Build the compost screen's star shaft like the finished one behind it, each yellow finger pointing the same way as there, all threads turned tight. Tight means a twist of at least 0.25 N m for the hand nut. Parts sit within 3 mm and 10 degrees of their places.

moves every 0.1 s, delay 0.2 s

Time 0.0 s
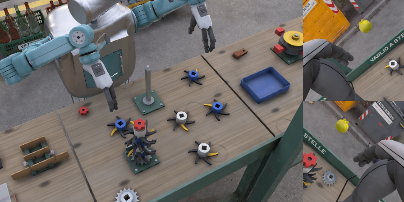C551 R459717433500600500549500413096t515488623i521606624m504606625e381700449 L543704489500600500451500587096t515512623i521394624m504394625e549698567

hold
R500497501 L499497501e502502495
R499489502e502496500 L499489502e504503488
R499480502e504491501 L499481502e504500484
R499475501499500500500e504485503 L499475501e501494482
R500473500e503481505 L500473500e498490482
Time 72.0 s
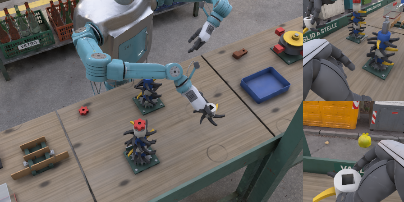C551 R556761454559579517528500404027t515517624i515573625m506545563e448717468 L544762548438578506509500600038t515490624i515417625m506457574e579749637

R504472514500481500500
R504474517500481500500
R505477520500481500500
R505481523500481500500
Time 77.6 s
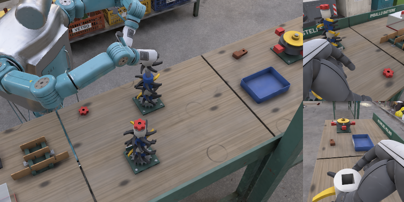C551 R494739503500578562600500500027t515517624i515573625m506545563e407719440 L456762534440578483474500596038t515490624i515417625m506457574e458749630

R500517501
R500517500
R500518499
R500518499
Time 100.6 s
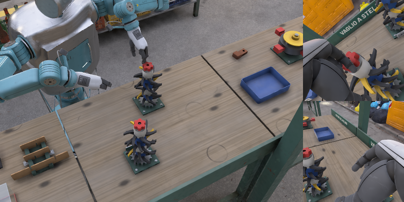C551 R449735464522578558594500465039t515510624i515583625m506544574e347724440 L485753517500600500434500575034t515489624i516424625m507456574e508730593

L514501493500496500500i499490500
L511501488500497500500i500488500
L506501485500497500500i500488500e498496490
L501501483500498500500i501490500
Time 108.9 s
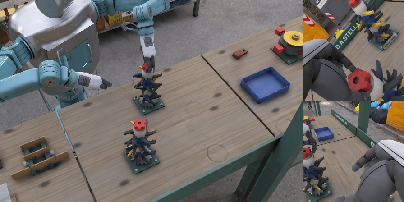C551 R449735464522578558594500465039t515510624i515583625m506544574e347724440 L494753506500600500470501595029t515484624i515423625m506457574e508731594

Lt500496500i500504500
Lt500496500i500504500
Lt500496500i500499500
Lt500496499i501505499
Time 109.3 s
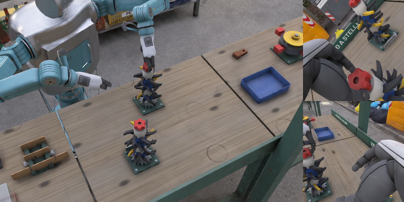C551 R449735464522578558594500465039t515510624i515583625m506544574e347724440 L494753506500600500470500595022t516480624i515428625m506457574e508731594

Lt500492498i501510498m500500497
L500500500500502500500t500490498i501512498
L500500500501512500500t501489498i501512498m500500497
L500500500501522500500t501489498m500500497
L500500500500524500500t500487498i502514497m500500497
L499500500500520500500t497485497i503517496m500500497
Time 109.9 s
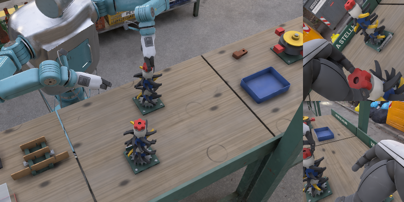C551 R449735464522578558594500465039t515510624i515583625m506544574e347724440 L494753506500600500481500598019t517477624i514429625m507457570e508732595

L498500500500512500500t495483496i503519495m500500497
Lt494482495i504521494m500500497
Lt494481495m500500497
Li504521494
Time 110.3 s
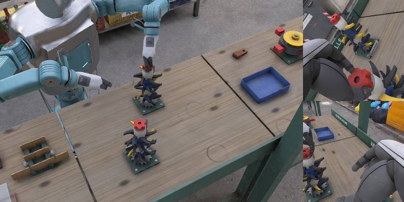C551 R449735464522578558594500465039t515510624i515583625m506544574e347724440 L494753506500600500504500600019t520477624i514429625m507457567e508734595

L498500500500503500500t493481495m500499498
L498500500500511500500
L498500500500518501500
L498500500500514501500
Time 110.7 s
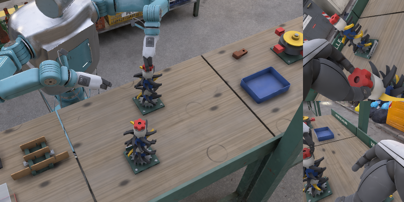C551 R449735464522578558594500465039t515510624i515583625m506544574e347724440 L494753506501600500507500600019t520476624i514430625m507456564e508734595

L498500500500507500500t492481495i504522494m500499499
hold
Lt490481495
L498500500500503500500
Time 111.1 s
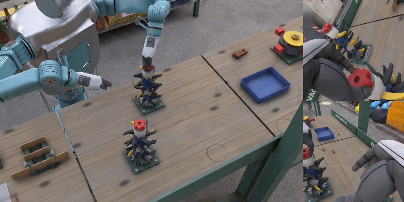C551 R449735464522578558594500465039t515510624i515583625m506544574e347724440 L494753506500600500521500598019t521476624i514430625m507455563e508736593

L497500500500511500500
L497500500501519500500
L498500500501515500500t489481494
L497500501500507500500
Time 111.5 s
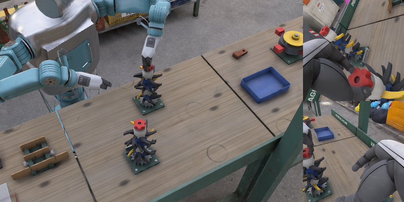C551 R449735464522578558594500465039t515510624i515583625m506544574e347724440 L494753506500600500530500595019t521476624i514429625m507455562e508736593

L497500501
Lt487482494i505523493
Lt495487497i504518496
Lt496495499i501506499
Lt500501500i500499500
Li500499500
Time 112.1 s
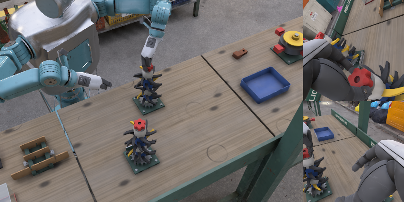C551 R449735464522578558594500465039t515510624i515583625m506544574e347724440 L494753506500600499537500593020t521476624i514429625m507455562e508737591

Lt499502500i500499500
Li500499500
Lt499505500i501496500m500501502
Lt496511500i501490499m500502506
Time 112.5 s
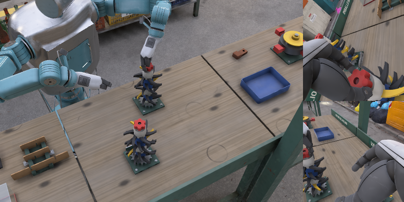C551 R449735464522578558594500465039t515510624i515583625m506544574e347724440 L494753506500600500539500592024t521479624i514426626m507455562e508737591

Lt495509500m500502507
Li501496500m500501507
Lm500500506
Lt498500500i500502500
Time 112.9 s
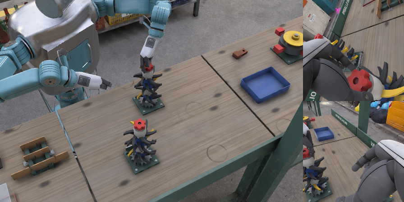C551 R449735464522578558594500465039t515510624i515583625m506544574e347724440 L494753506500600500539500592035t518487625i515417625m507457568e508737591

L500498500t499500500i500501500
L500489502m500500501e499491500
L499477505e499486500
L497467515e499483505
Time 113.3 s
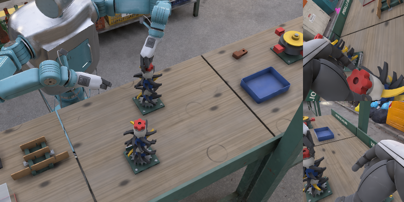C551 R449735464522578558594500465039t515510624i515583625m506544574e347724440 L494753506500600500539500592037t515489624i515418625m507457573e508737591

L495463524e499483512
L493465534e499483520
L492472539
L493481534
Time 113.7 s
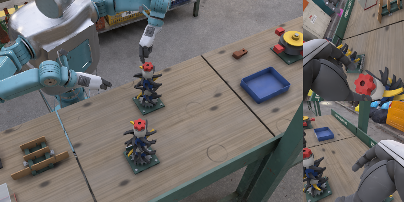C551 R449734464522578558594500465039t515510624i515583625m506544574e347723440 L493740512500600500539500592037t515489624i515417625m507457574e508730593

L495489525
L497494513
hold
hold
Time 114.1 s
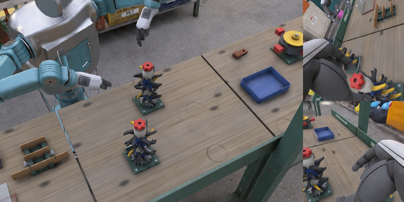C551 R449735464522578558594500465039t515510624i515583625m506544574e347723440 L490731526500600499539500592037t515489624i515417625m507457574e508727603

hold
hold
hold
hold
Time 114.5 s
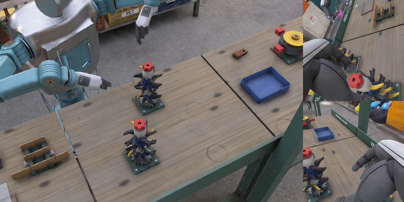C551 R449735464522578558594500465039t515510624i515583625m506544574e347723440 L489731527500600500539500592037t515489624i515417625m507457574e507727603

hold
hold
hold
hold
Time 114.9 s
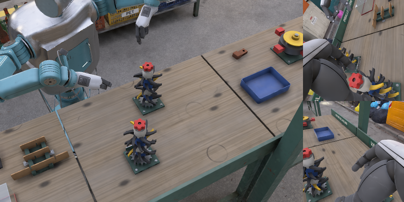C551 R449735464522578558594500465039t515510624i515583625m506544574e347723440 L489731527500600500539500592037t515489624i515417625m507457574e507727603

hold
hold
hold
hold
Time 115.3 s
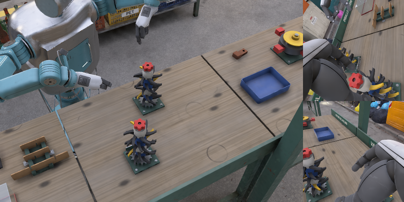C551 R449735464522578558594500465039t515510624i515583625m506544574e347723440 L489731527500600500539500592037t515489624i515417625m507457574e507727603

done
